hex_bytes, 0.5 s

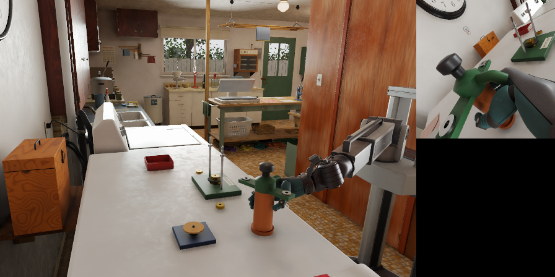R 164 384 774, -61 31 -73, -75 9 66, 60, tips 10 11 122, 20 86 123, 4 87 123, -13 89 119, -27 83 106. Base. Camera 1414, 0 25 97, 100 -2 0

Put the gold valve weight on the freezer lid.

76C80D6628008008002608277C17FC80B8417F47FF8427FF7FF8408027F484A7E8800800800
